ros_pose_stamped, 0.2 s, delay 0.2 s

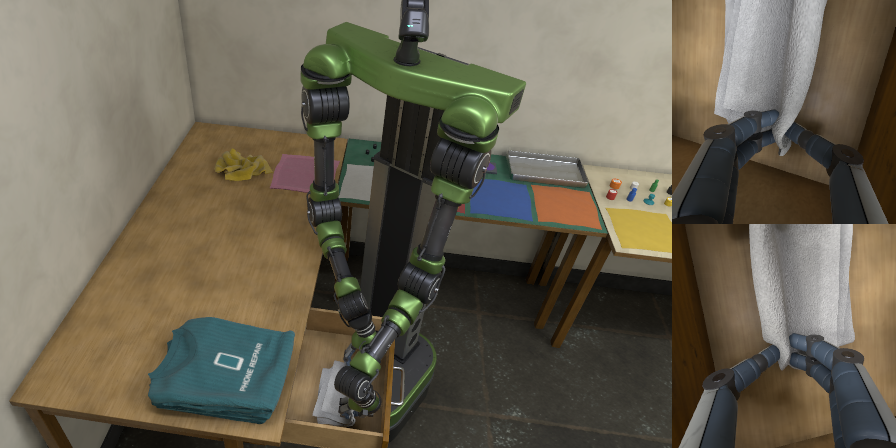R 327 139 661, 32 0 -95, 47 -87 16, 6, tips 0 -11 143, 12 13 146, -12 12 145. L 458 219 659, -3 -34 -94, -55 79 -26, 3, tips 0 8 142, 12 -13 145, -12 -11 145. Base. Camera 1186 646 2113, -61 -45 -65, -62 78 5
right_pose: {position: {x: 0.3274, y: 0.1389, z: 0.6614}, orientation: {x: 0.954, y: 0.252, z: 0.159, w: 0.041}}
right_gripper: {position: 0.0063}
right_thumb: {thumb_x: 0.0000, thumb_y: -0.0111, thumb_z: 0.1431}
right_index: {index_x: 0.0115, index_y: 0.0131, index_z: 0.1459}
right_middle: {middle_x: -0.0115, middle_y: 0.0116, middle_z: 0.1449}
left_pose: {position: {x: 0.4583, y: 0.2191, z: 0.6595}, orientation: {x: 0.278, y: -0.945, z: 0.159, w: 0.065}}
left_gripper: {position: 0.0030}
left_thumb: {thumb_x: 0.0000, thumb_y: 0.0080, thumb_z: 0.1417}
left_index: {index_x: 0.0115, index_y: -0.0128, index_z: 0.1454}
left_middle: {middle_x: -0.0115, middle_y: -0.0115, middle_z: 0.1448}
base: {forward: 0.0000, left: 0.0000, turn_left: 0.000}

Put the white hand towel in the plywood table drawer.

right_pose: {position: {x: 0.3222, y: 0.1462, z: 0.6482}, orientation: {x: 0.954, y: 0.258, z: 0.154, w: 0.013}}
right_gripper: {position: 0.0000}
right_thumb: {thumb_x: 0.0000, thumb_y: 0.0072, thumb_z: 0.1338}
right_index: {index_x: 0.0115, index_y: -0.0025, index_z: 0.1388}
right_middle: {middle_x: -0.0115, middle_y: -0.0022, middle_z: 0.1388}
left_pose: {position: {x: 0.4548, y: 0.2268, z: 0.6464}, orientation: {x: 0.275, y: -0.950, z: 0.129, w: 0.073}}
left_gripper: {position: 0.0000}
left_thumb: {thumb_x: 0.0000, thumb_y: -0.0072, thumb_z: 0.1342}
left_index: {index_x: 0.0115, index_y: 0.0032, index_z: 0.1383}
left_middle: {middle_x: -0.0115, middle_y: 0.0024, middle_z: 0.1386}
base: {forward: -0.0002, left: 0.0001, turn_left: 0.000}
